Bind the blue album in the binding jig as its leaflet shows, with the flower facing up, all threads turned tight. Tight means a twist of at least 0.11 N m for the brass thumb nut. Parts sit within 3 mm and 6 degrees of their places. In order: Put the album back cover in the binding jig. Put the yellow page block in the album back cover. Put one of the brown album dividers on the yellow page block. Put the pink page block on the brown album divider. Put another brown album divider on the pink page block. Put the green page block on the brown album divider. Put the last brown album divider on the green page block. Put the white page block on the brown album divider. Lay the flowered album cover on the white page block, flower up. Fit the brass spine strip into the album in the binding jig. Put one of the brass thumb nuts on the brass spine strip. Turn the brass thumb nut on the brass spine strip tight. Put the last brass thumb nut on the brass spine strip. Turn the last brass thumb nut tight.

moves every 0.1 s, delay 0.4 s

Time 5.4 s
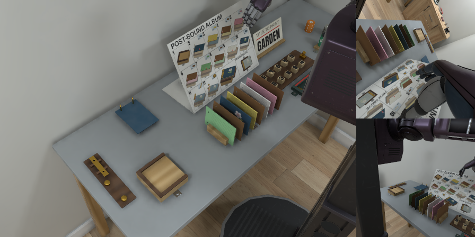C551 R567702539488597519435507424081t513490603i518589604m503590605r489590602l476588586e640643519

R481486499493513497500
R485487500495511498500
R489490500497508498500
R493493500498505499500
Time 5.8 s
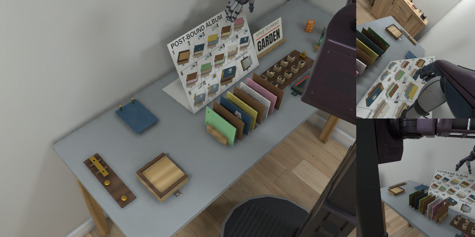C551 R554696537497600502417499445081t513490603i518589604m503590605r489590602l476588586e629639522

hold
hold
hold
hold
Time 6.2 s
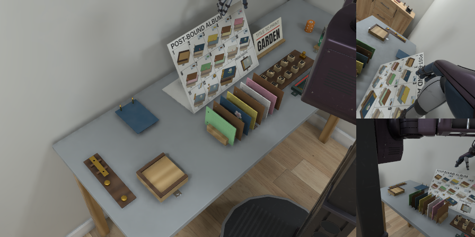C551 R548692538501600495409498458081t513490603i518589604m503590605r489590602l476588586e625637522

hold
R500499497
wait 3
B502504503
B507513512
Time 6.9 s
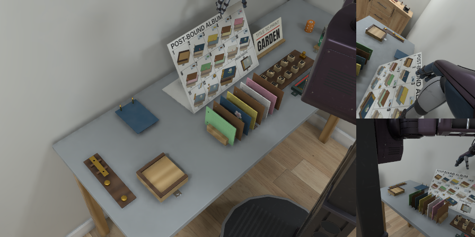C551 R548691537500600495409498458081t513490603i518589604m503590605r489590602l476588586e626637522

B513526524
B519538536
B523547544
B526553549
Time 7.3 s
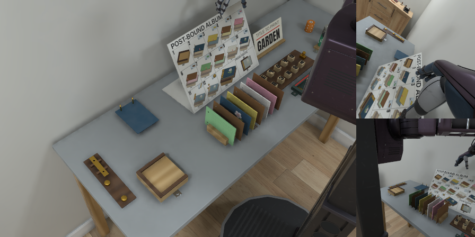C551 R545691536500600494410497457081t513490603i518589604m503590605r489590602l476588586e622637521

B527556552
B526553550
B523548545
B519539537
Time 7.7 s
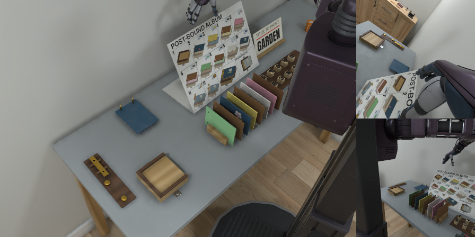C551 R509691516501600495416498446081t513490603i518589604m503590605r489590602l476588586e589637511

R504499500500500500500 B514529527
B508516515
R503499501
hold
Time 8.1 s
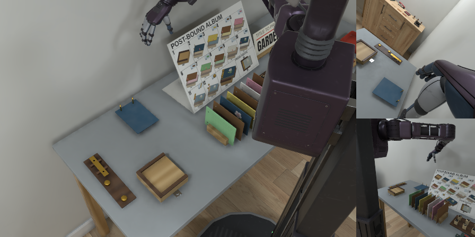C551 R475691489502600495423498436081t513490603i518589604m503590605r489590602l476588586e555637496

hold
hold
hold
hold
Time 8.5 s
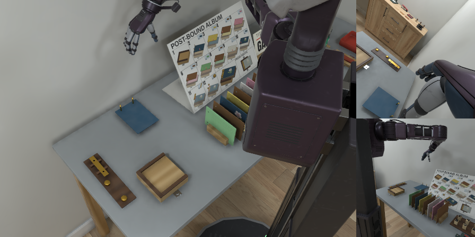C551 R470691484502600495425498434081t513490603i518589604m503590605r489590602l476588586e549637493

hold
hold
R501500499
R500504498e500505500
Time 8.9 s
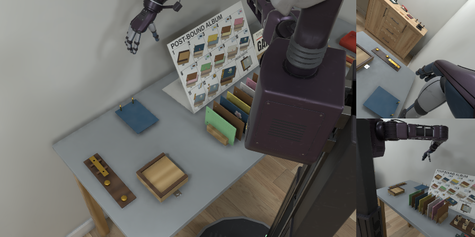C551 R469691484502600495425498434081t513490603i518589604m503590605r489590602l476588586e549637493

R500512498e500513500
R500520498e500520500
R500525499e500523500
R501525499e500524500
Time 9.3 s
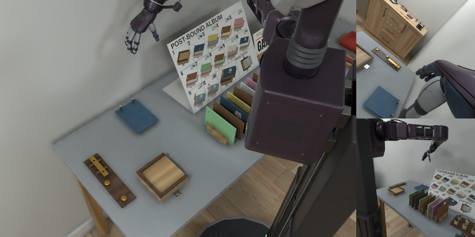C551 R470692484502600495425498434081t513490603i518589604m503590605r489590602l476588586e549638493

R501524499e500523500
R501521498e500522500
R500517498e500521500
R500510499e501517500
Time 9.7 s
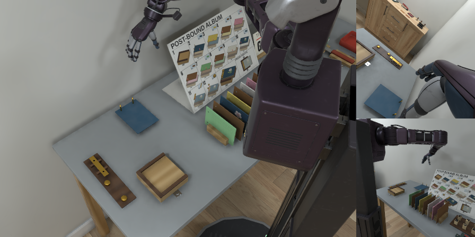C551 R470702484502600495425498434081t513490603i518589604m503590605r489590602l476588586e548647492

hold
hold
R501500498
hold
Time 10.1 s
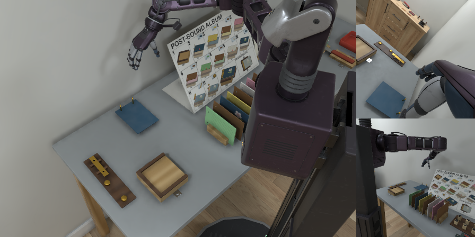C551 R470709484502600495425498434081t513490603i518589604m503590605r489590602l476588586e548655493

hold
Rt500499500i500501500
Rt500494498i500507497m500504498r500502499
Rt500487493i500515492m500511494r500508496l500504497
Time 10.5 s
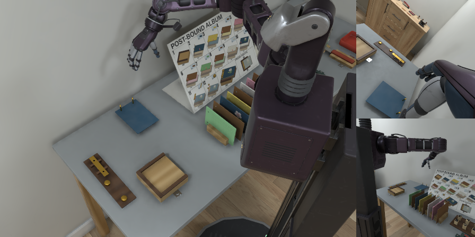C551 R470709484502600495425498434081t513490603i518589604m503590605r489590602l476588586e549656493

Rt499483489i500518489m500514491r500513492l499510492
Rt499485488i500515488m500514490r500514491l499513489
Ri500508492m500512490r500513490l498514487
Ri500505494m500508494
Rt501498498r500506495
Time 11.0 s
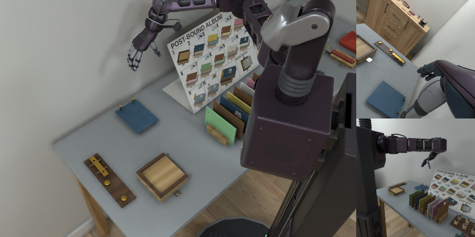C551 R470709484502600495425498434081t512478598i518600599m503599600r489597599l477590584e549656493

Rl499503496
R499505497t501502502i500499501m500499500r500497502l500499501
R497516494t500508506i500494504m500497502
R495529490t500502502i500496503m500496503
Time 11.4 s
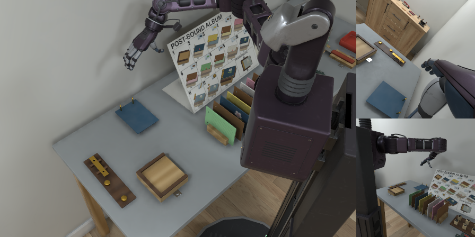C551 R470709484502600495425498434081t512469589i518609590m503611591r489610589l475604572e549656493

R493539487t500506504i500495503m500497501r500499501
R492544486t501518509i500490505m500494502
R492547485t500501500i500499501m500499501
R492548485t500507504i500495502m500497502
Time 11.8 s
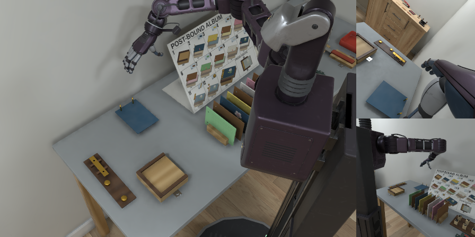C551 R468716482502600495425498434081t512474593i518606593m503608593r489607591l475601574e547658492

R492548484t500489494i500506497m500502500
R492548485i500505497m500502500
R493546487
R494543489
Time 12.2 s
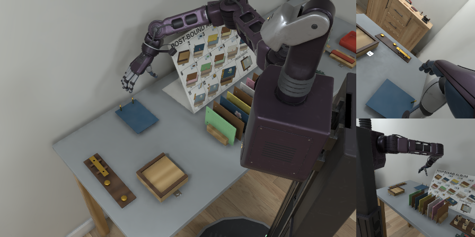C551 R465735477503600495425498434081t513480597i518601596m503605594r489607591l475601574e540666490

R496537492
R498532495
R500528497
R501520498l500501499
